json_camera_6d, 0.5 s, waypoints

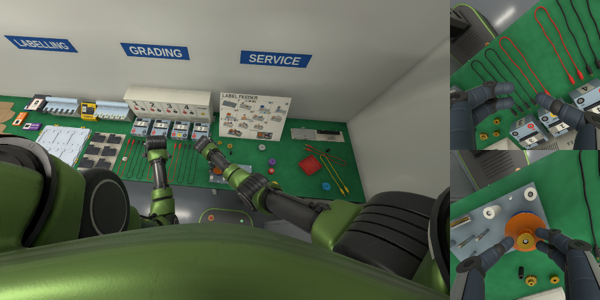R -39 98 973, -1 42 91, -92 -36 16, 32, tips 0 -25 145, 12 24 146, -12 24 147. L -338 23 918, 0 42 91, -70 -65 31, 28, tips 0 23 129, 12 -22 131, -12 -22 130. Base. Camera 1010, 0 -42 -91
{"right": {"position": [-0.039, 0.098, 0.973], "rotation": [-0.396, 0.831, -0.391, -0.918, -0.361, 0.162], "gripper": 0.032, "thumb": [0.000, -0.025, 0.145], "index": [0.012, 0.024, 0.146], "middle": [-0.012, 0.024, 0.147]}, "left": {"position": [-0.338, 0.023, 0.918], "rotation": [-0.718, 0.631, -0.295, -0.696, -0.650, 0.305], "gripper": 0.028, "thumb": [0.000, 0.023, 0.129], "index": [0.012, -0.022, 0.131], "middle": [-0.012, -0.022, 0.130]}, "base": [0.000, 0.000, 0.000]}

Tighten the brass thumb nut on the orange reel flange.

{"right": {"position": [-0.038, 0.097, 0.975], "rotation": [0.752, 0.598, -0.278, -0.659, 0.682, -0.316], "gripper": 0.032, "thumb": [0.000, -0.025, 0.145], "index": [0.012, 0.023, 0.147], "middle": [-0.012, 0.024, 0.147]}, "left": {"position": [-0.338, 0.023, 0.918], "rotation": [-0.719, 0.629, -0.295, -0.695, -0.651, 0.306], "gripper": 0.028, "thumb": [0.000, 0.022, 0.129], "index": [0.012, -0.022, 0.131], "middle": [-0.012, -0.021, 0.130]}, "base": [0.000, 0.000, 0.000]}
